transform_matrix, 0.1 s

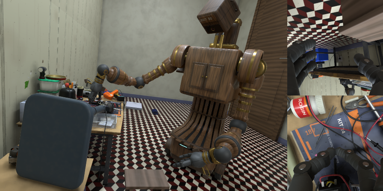R 554 -587 414, 14 -24 -96, -86 -51 0, 0, tips 0 -8 145, 23 91 138, 0 7 146, -23 91 138. L 418 50 226, 5 -80 -60, 99 -4 14, 70, tips 0 44 144, 23 -42 147, 0 -43 147, -23 -43 146. Camera 1212 332 731, -79 -58 -20, -61 78 15
right matrix: 0.486 -0.863 0.137 0.554 -0.830 -0.505 -0.237 -0.587 0.274 0.002 -0.962 0.414; gripper: 0.000; thumb: 0.000 -0.008 0.145; index: 0.023 0.091 0.138; middle: 0.000 0.007 0.146; ring: -0.023 0.091 0.138
left matrix: 0.134 0.990 0.050 0.418 0.602 -0.042 -0.797 0.050 -0.787 0.137 -0.602 0.226; gripper: 0.070; thumb: 0.000 0.044 0.144; index: 0.023 -0.042 0.147; middle: 0.000 -0.043 0.147; ring: -0.023 -0.043 0.146

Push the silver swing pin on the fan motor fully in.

right matrix: 0.486 -0.863 0.137 0.551 -0.830 -0.505 -0.237 -0.581 0.274 0.002 -0.962 0.413; thumb: 0.000 -0.005 0.143; index: 0.023 0.090 0.138; middle: 0.000 0.002 0.145; ring: -0.023 0.090 0.138
left index: 0.023 -0.043 0.146; middle: 0.000 -0.043 0.146
